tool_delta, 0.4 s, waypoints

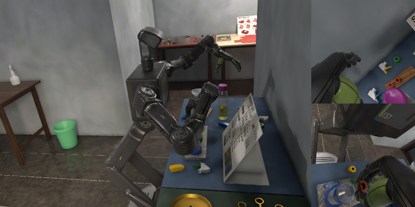R 121 644 1152, 1 100 1, -59 0 81, 13, tips 15 33 124, 24 60 125, 7 61 124, -10 42 56, -22 42 51. L 390 525 1533, 10 99 -4, -92 11 39, 96, tips 15 21 118, 21 -115 119, 4 -115 120, -13 -116 116, -29 -113 96. Base. Camera 1642, -5 41 91, 99 11 0

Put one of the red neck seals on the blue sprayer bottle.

R503500505500501497487t500507498i500495498m500496499r500499501l500500500 L500500500t500500500i500500500m500500499l500500500 B500500500
